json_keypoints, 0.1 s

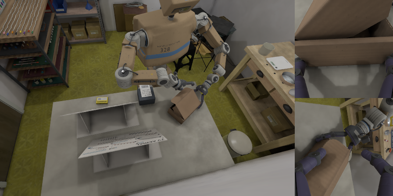R 384 -42 171, 4 75 -66, 40 59 70, 65, tips 0 -41 146, 0 41 146. L 444 19 17, 22 -84 -50, -97 -25 0, 126, tips 0 78 144, 0 -71 147. Base. Camera 742 -608 973, -43 29 -85, 49 87 6
{"right": {"points": [378.8, -132.1, 250.1, 366.7, -67.5, 141.0, 401.1, -16.9, 200.6], "thumb": [0.0, -41.5, 146.1], "index": [0.0, 40.5, 146.4]}, "left": {"points": [418.3, 119.8, 76.5, 373.7, 0.5, 17.2, 515.1, 37.3, 16.8], "thumb": [0.0, 78.3, 143.6], "index": [0.0, -71.2, 146.7]}, "base": [0.0, 0.0, 0.000]}

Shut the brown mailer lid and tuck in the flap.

{"right": {"points": [381.7, -132.7, 247.9, 369.0, -68.1, 138.8, 402.9, -17.3, 198.2], "thumb": [0.0, -40.9, 146.1], "index": [0.0, 40.6, 146.3]}, "left": {"points": [418.5, 119.7, 76.0, 377.9, 1.4, 16.7, 511.4, 36.3, 16.2], "thumb": [0.0, 54.6, 151.0], "index": [0.0, -34.4, 152.5]}, "base": [0.1, 0.1, 0.000]}
